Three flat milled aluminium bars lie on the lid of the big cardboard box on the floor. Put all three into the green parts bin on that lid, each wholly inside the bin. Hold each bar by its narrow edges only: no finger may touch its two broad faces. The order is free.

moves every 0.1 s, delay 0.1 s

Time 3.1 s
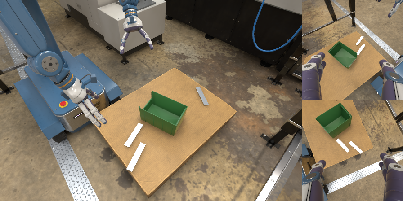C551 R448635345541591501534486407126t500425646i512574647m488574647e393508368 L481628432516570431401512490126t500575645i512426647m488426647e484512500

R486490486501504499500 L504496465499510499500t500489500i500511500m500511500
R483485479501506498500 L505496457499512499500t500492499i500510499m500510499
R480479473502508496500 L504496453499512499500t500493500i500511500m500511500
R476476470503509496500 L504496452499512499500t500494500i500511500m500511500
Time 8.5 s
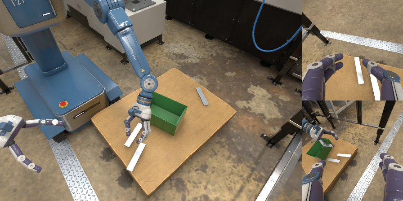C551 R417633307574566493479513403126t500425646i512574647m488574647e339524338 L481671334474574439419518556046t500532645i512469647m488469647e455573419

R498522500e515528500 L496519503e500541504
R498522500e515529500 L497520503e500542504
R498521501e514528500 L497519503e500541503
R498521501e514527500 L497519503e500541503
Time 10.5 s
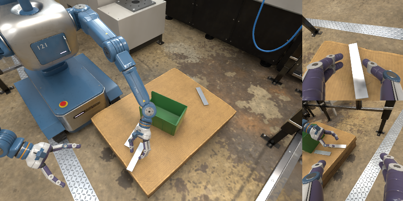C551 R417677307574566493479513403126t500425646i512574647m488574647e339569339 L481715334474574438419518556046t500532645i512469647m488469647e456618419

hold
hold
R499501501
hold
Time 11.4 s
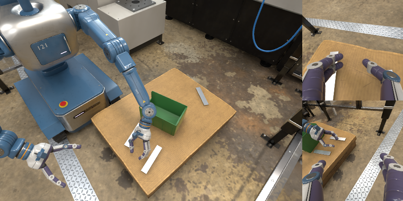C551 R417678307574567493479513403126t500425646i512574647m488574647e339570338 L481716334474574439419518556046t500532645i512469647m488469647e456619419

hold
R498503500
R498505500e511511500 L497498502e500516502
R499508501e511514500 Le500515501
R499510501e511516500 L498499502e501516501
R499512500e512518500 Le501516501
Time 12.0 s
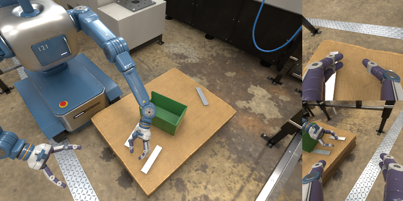C551 R417680307574567493479513403126t500425646i512574647m488574647e339572338 L480716334474574439419518556046t500532645i512469647m488469647e456619419

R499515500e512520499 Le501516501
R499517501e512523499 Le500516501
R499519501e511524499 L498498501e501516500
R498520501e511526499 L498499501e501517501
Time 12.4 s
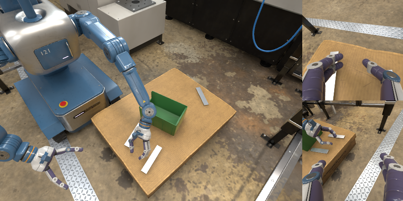C551 R417686307574566493479513403126t500425646i512574647m488574647e339578339 L481716334474574438419518556046t500532645i512469647m488469647e456618419

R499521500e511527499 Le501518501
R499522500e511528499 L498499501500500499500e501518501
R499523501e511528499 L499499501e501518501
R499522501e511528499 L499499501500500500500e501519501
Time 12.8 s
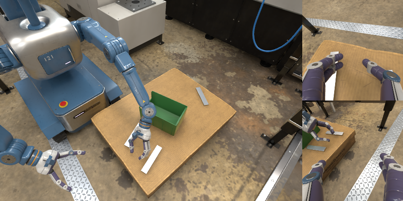C551 R417695307574566493479513403126t500425646i512574647m488574647e339587339 L481716334474574438419519556046t500532645i512469647m488469647e455619419

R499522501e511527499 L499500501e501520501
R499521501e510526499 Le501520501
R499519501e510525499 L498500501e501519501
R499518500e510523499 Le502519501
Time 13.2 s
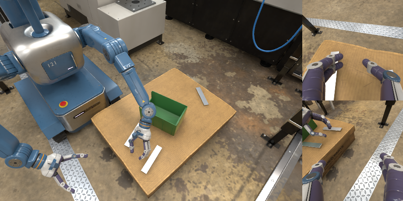C551 R417704307574566493479513403126t500425646i512574647m488574647e340596339 L481716334474574438419519556046t500532645i512469647m488469647e454621420

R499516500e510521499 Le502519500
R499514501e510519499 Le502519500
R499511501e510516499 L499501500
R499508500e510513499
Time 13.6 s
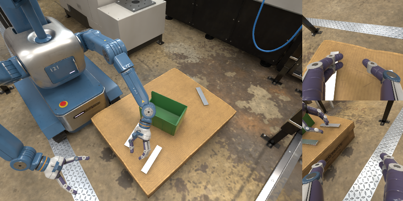C551 R417711307574566493479513403126t500425646i512574647m488574647e340603339 L481716334474574438419518556046t500532645i512469647m488469647e453622421

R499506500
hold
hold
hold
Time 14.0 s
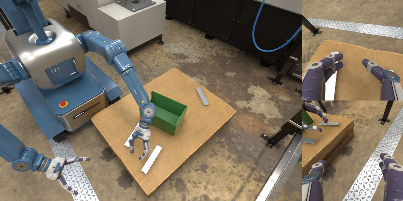C551 R417713307574566493479513403126t500425646i512574647m488574647e340605339 L481716334474574438419518556046t500532645i512469647m488469647e453623421

L510500499497499501500
L523499496495497503500
L530500496496496503500
L530499498499496501500
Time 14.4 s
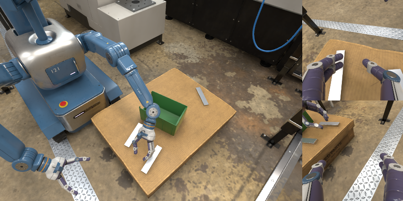C551 R417713307574567493479513403126t500425646i512574647m488574647e340605339 L487716332474571435417518553046t500532645i512469647m488469647e456627422

L524500500501497499500
L516501501502497498500
L510501501502498498500
L505501502502498498500
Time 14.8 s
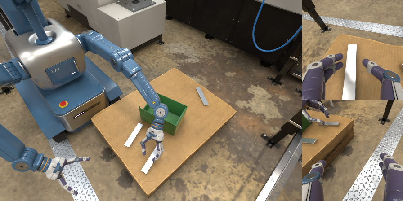C551 R417713307574567493479513403126t500425646i512574647m488574647e340605339 L497716332477573435415518550046t500532645i512469647m488469647e460636423

L502501502
L500500502
hold
hold
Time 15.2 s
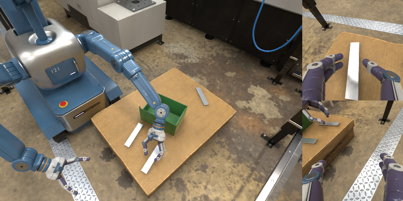C551 R417713307574567493479513403126t500425646i512574647m488574647e340605339 L499717332479574436415518549046t500532645i512469647m488469647e460638423

hold
L499505500501499499500
L499510498
L498511500
L497508502
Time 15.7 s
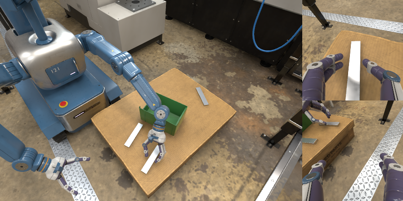C551 R417713307574567493479513403126t500425646i512574647m488574647e340605339 L500720331480575437415518549046t500532645i512469647m488469647e460641423

L497508502
L497509502
L497508503
L497506503
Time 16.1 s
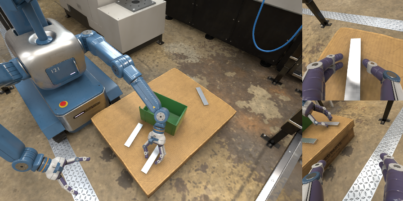C551 R417713307574567493479513403126t500425646i512574647m488574647e340605339 L500723330480575437415518549046t500532645i512469647m488469647e460646422

hold
L496504504
Lt500500501
hold
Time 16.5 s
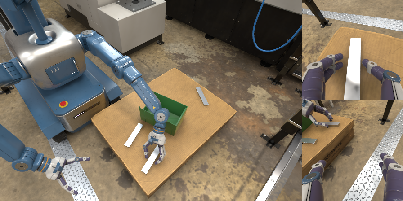C551 R417713307574566493479513403126t500425646i512574647m488574647e340605339 L500724330479574436415518549045t500532645i512469647m488469647e460647422

Li500495500m500509500
Lt500496500m500510502
Lt500483500i500495500m500510502
Lm500511501
Lm500514499
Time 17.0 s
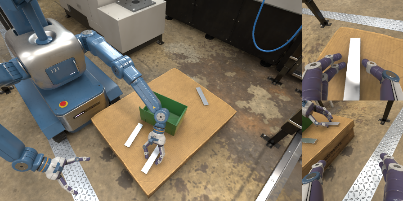C551 R417713307574566493479513403126t500425646i512574647m488574647e340605339 L500724331479574437415518549040t500529646i512465647m488477648e460647422

Lm500515497
Lm500516496
Lt500491498m500515496
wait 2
L497499503
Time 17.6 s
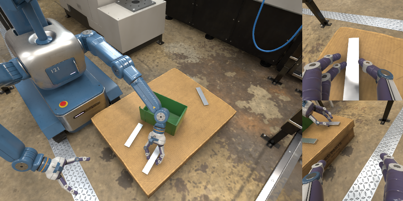C551 R417713307574566493479513403126t500425646i512574647m488574647e340605339 L500724331479574436415518549034t500522647i512464647m488479650e460647423

L498494503500498500500
L499486504498496500500
L501478505495494500500
L503472509493490501500
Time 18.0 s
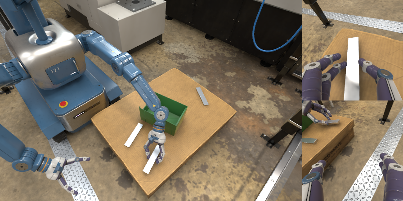C551 R417713307574567493479513403126t500425646i512574647m488574647e340605339 L501720331482573434413519545034t500522647i512464647m488479650e460642423

L504470515493486501500
L502469520493483501500
L499470524495482501500
L495470527496481501500
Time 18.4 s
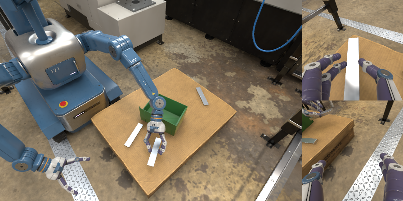C551 R417713307574567493479513403126t500425646i512574647m488574647e340605339 L503708337496565424405521523034t500522647i512464647m488479650e459621427

L493470527497482500500
L493470527497482500500
L493471526497483500500
L495474524498484499500
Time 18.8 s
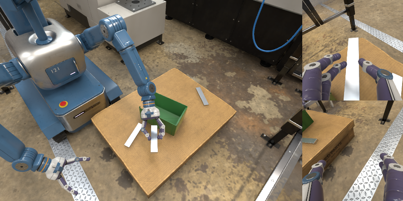C551 R417713307574567493479513403126t500425646i512574647m488574647e340605339 L502695349517562423402521495034t500522647i512464647m488479650e453601435

L497476524498484499500
L499479524498484499500
L502482526498484499500
L504488528499484499500
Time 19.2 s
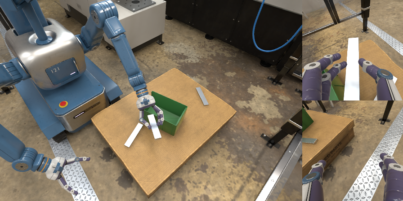C551 R417713307574566493479513403126t500425646i512574647m488574647e340605339 L502685360536559428407522471034t500522647i512464647m488479650e444589441

L506493530500483500500
L508497532502483500500
L509500534503483501500
L509502536503483501500
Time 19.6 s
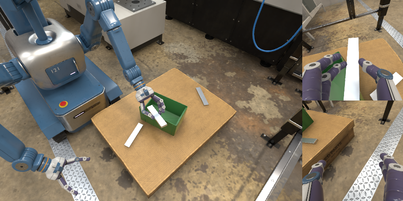C551 R417713307574567493479513403126t500425646i512574647m488574647e340605339 L505683374552560439416522450034t500522647i512464647m488479650e440583446

L510503536504483502500
L511503535504483503500
L510503533504484504500
L509501527503486504500
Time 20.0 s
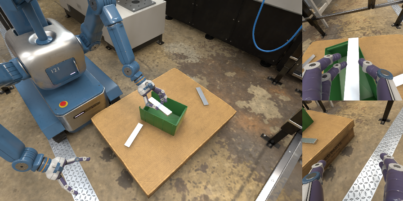C551 R417713307574566493479513403126t500425646i512574647m488574647e340605339 L510684390561566456429521433034t500522647i512464647m488479650e441580453

L507500521502489504500
L504499510
L502499503501498500500
hold
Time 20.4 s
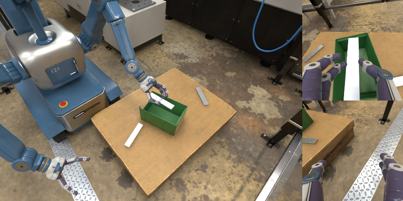C551 R417713307574567493479513403126t500425646i512574647m488574647e340605339 L512685397563570465437520425034t500522647i512464647m488479650e444579459

hold
hold
hold
L499512499
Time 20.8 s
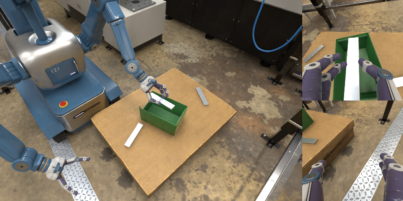C551 R417713307574567493479513403126t500425646i512574647m488574647e340605339 L512685397563570466437520425034t500522647i512464647m488479650e443579458

L499527497
L499540498
L499546500
L499549500
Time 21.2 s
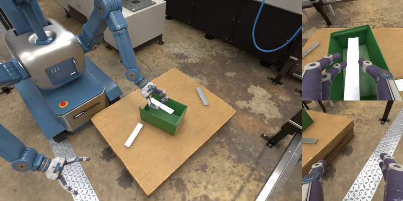C551 R417713307574567493479513403126t500425646i512574647m488574647e340605339 L512698397563570466437521425034t500522647i512464647m488479650e448585452

L499547500
L499537501
L499528501
L499519500
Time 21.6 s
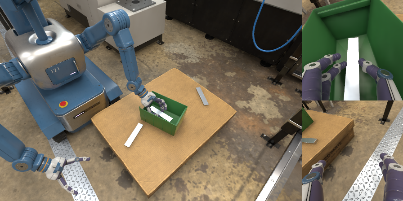C551 R417713307574567493479513403126t500425646i512574647m488574647e340605339 L512716397563570466437520425034t500522647i512464647m488479650e456598442

L498513500
L499508501
L500505501
L499503500
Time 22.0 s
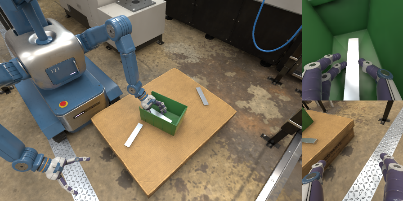C551 R417713307574567493479513403126t500425646i512574647m488574647e340605339 L512722397563570466437520425034t500522647i512464647m488479650e458603439

L499500500
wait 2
Lt500493498m500511497
Lt500498499m500504499
L499498500t500501500i500499500m500499500
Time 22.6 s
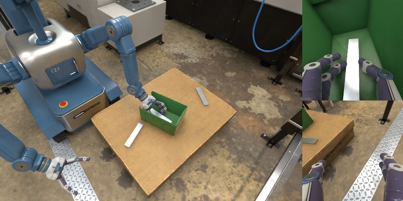C551 R417713307574567493479513403126t500425646i512574647m488574647e340605339 L512722397563570466437520425034t500522647i512464647m488479650e458604439

L499497500t500503500i500496500m500497500
Lt500505500i500494500m500495500
Lt500512498i500491500m500485497
Lt500508498i500496500m500489497
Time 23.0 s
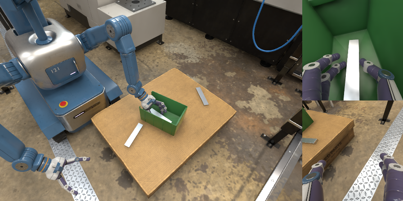C551 R417713307574566493479513403126t500425646i512574647m488574647e340605339 L512721396563570466437520425040t500526647i512461647m488477650e458603439

Li500502500m500494497
L500499500t500500499i500507500
L500493500t500499500i500509500m500502499
L500485500i500509500
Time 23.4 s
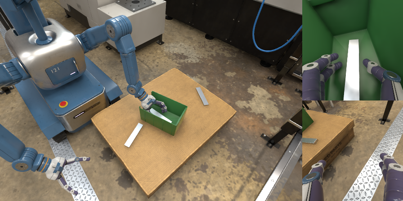C551 R417713307574567493479513403126t500425646i512574647m488574647e340605339 L512721396563570466437520425053t500533645i512460647m488467647e458603439

L500474501
L500464501i500504500
L499455500
L499451500500502500500
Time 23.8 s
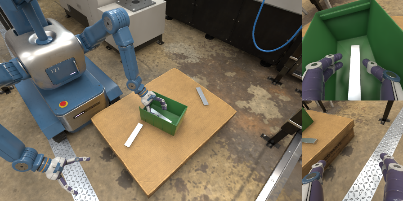C551 R417713307574567493479513403126t500425646i512574647m488574647e340605339 L512711397563570466437520425048t500533646i512468647m488469646e455595444

L495453500500507499500
L490461500500512498500
L487472497499516497500
L485481494498517496500
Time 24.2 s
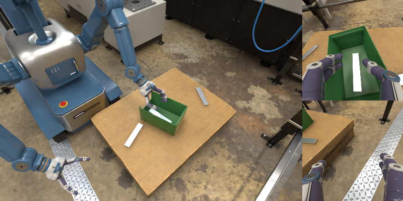C551 R417713307574566493479513403126t500425646i512574647m488574647e340605339 L510692396561569460430521431047t500532646i512469647m488469646e448583458

L483488490497517496500
L482490486497518497500
L482493483497518498500
L482496480497518499500
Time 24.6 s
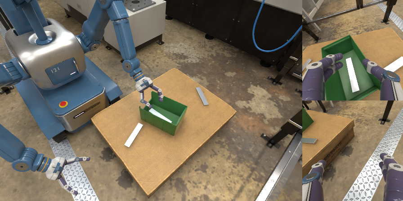C551 R417713307574566493479513403126t500425646i512574647m488574647e340605339 L503685392552564443416524451047t500532646i512469647m488469646e449580466

L482500478497517500500
L482504479499517501500
L481509480501516502500
L481511481502516502500
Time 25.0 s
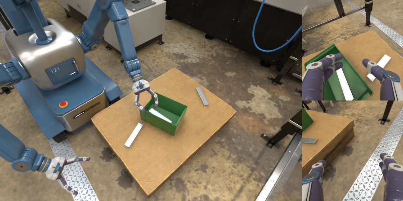C551 R417713307574567493479513403126t500425646i512574647m488574647e340605339 L495684382536562430407523472047t500532646i512469647m488469646e448581464

L483514483503515503500
L484516484504515503500
L484518485505515503500
L485518487506515502500
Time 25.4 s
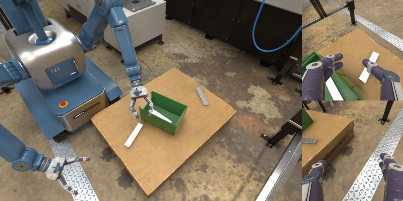C551 R417713307574567493479513403126t500425646i512574647m488574647e340605339 L488690374518567428402521495047t500532646i512469647m488469646e448583455

L486519489507516501500
L487521489508517501500
L488521490508517500500
L488521492508516499500
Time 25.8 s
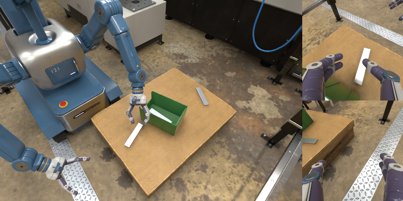C551 R417713307574567493479513403126t500425646i512574647m488574647e340605339 L482698369500574433404518520047t500532646i512469647m488469646e449589446

L488522494509516498500
L488524495509516497500
L490524497508513497500
L492524498506511498500
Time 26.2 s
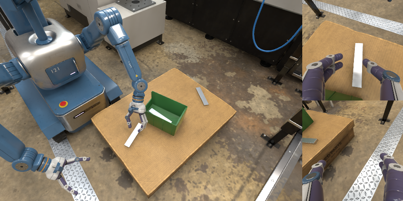C551 R417713307574567493479513403126t500425646i512574647m488574647e340605339 L477708366487583445412516544047t500532646i512469647m488469646e448595437

L494521499504507499500
L496517500502503499500
L498509500
hold
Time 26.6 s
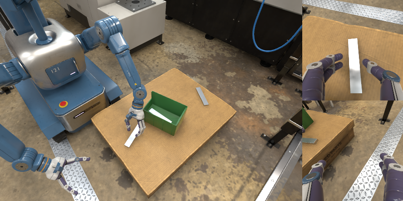C551 R417713307574567493479513403126t500425646i512574647m488574647e340605339 L474717366483587453418514555047t500532646i512469647m488469646e449601431

hold
hold
L499505499
L499509498500499500500
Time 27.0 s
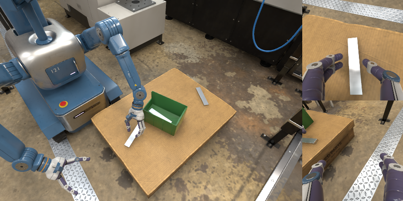C551 R417713307574567493479513403126t500425646i512574647m488574647e340605339 L474718366483587453418514555047t500532646i512469647m488469646e449602431

L499511498
L499511500
L499509500
L499507500
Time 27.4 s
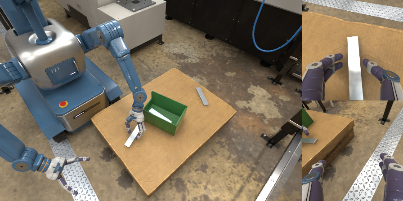C551 R417713307574567493479513403126t500425646i512574647m488574647e340605339 L474722365484587453417514554047t500532646i512469647m488469646e450605429

hold
hold
hold
Li500495500m500512501
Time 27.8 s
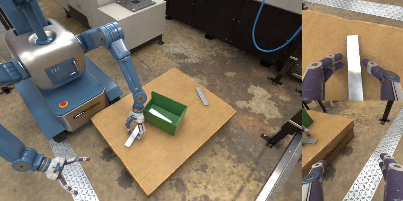C551 R417713307574566493479513403126t500425646i512574647m488574647e340605339 L474724365484587453417514554047t500532645i512469647m488469646e450606428

Lt500486500m500510502
Lt500482500i500496500m500510502
Lm500512500
Lt500490499m500514499
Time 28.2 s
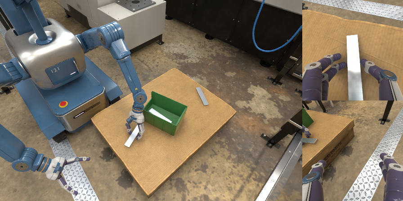C551 R417713307574567493479513403126t500425646i512574647m488574647e340605339 L474724365484587453417514554035t500523646i512465647m488477648e450606428

Lm500515498
Lm500516497
Lt500492498
hold
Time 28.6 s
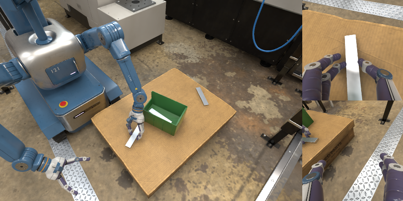C551 R417713307574566493479513403126t500425646i512574647m488574647e340605339 L474723365484587453417514554033t500521647i512464647m488478650e450606428

L498502501
Lm500514496
hold
L498501500
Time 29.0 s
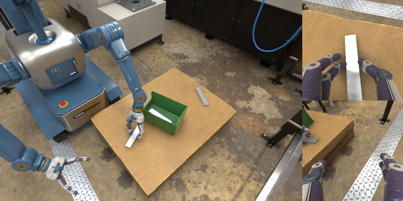C551 R417713307574566493479513403126t500425646i512574647m488574647e340605339 L474723365484587452417515554033t500521647i512464647m488479650e450606428

L499498500500500500500
L499492500499499500500
L499484498498497500500
L500476497497495500500
